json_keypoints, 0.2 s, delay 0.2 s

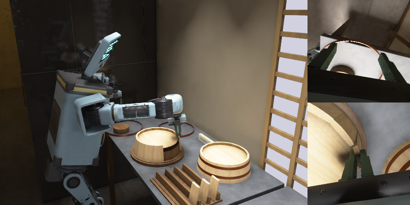R 550 -188 127, 11 -6 -99, 91 -40 12, 10. L 372 500 131, 0 -2 -100, 100 2 0, 88. Base. Camera -301 -1572 884, 42 85 -32, 89 -45 -1
{"right": {"points": [537.5, -180.8, 246.2, 536.9, -181.9, 125.3, 563.7, -193.8, 128.8]}, "left": {"points": [371.9, 502.2, 250.9, 425.6, 501.2, 130.7, 317.4, 499.2, 131.1]}, "base": [0.0, 0.0, 0.000]}

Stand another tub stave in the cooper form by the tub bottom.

{"right": {"points": [528.8, -177.3, 237.8, 537.1, -181.6, 117.7, 555.2, -189.7, 120.9]}, "left": {"points": [371.9, 502.1, 250.9, 425.6, 501.1, 130.7, 317.5, 499.1, 131.1]}, "base": [0.1, 0.0, 0.000]}
